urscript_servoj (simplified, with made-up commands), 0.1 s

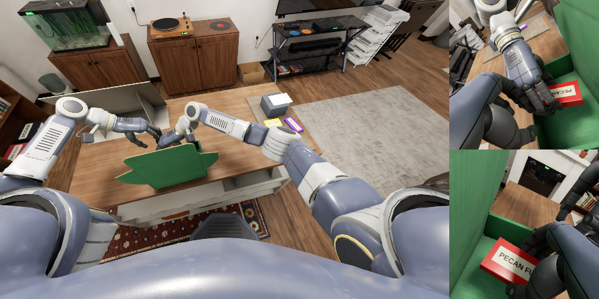R joints -14 61 -69 48 98 -62 -50, 379 227 913, -26 10 -96, -14 98 14, 51, tips 17 12 124, 21 78 126, 4 77 125, -13 74 122, -27 75 109. L joints 79 67 -86 83 111 -80 -63, 405 301 977, -10 -19 -98, -41 90 -14, 41, tips 15 -25 124, 20 -75 126, 4 -87 127, -12 -69 122, -28 -71 109. Torso joints 635. Base. Head 0 60. Camera 73 1 1483, 51 0 -86, 0 -100 0
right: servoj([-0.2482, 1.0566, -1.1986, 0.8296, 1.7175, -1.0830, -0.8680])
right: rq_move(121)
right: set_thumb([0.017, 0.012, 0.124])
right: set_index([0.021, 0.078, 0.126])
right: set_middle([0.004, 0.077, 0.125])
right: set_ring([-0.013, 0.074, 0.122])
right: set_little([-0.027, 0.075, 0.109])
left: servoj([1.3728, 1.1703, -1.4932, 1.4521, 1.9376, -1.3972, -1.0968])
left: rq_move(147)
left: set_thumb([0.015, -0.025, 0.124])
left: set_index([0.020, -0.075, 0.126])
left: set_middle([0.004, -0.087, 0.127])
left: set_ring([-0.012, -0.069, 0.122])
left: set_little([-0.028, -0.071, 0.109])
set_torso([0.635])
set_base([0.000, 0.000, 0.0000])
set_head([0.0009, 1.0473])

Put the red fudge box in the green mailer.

right: servoj([-0.3052, 1.1050, -1.2116, 0.7793, 1.7195, -1.1303, -0.8747])
right: rq_move(159)
right: set_thumb([0.016, 0.025, 0.123])
right: set_index([0.021, 0.072, 0.125])
right: set_middle([0.004, 0.075, 0.125])
right: set_ring([-0.012, 0.074, 0.121])
left: servoj([1.3575, 1.1689, -1.5014, 1.4610, 1.9359, -1.3916, -1.0936])
left: rq_move(113)
left: set_thumb([0.015, -0.026, 0.124])
left: set_index([0.021, -0.097, 0.126])
left: set_middle([0.007, -0.091, 0.128])
left: set_ring([-0.012, -0.067, 0.122])
left: set_little([-0.028, -0.070, 0.109])
set_base([0.000, 0.000, -0.0003])
set_head([0.0038, 1.0459])
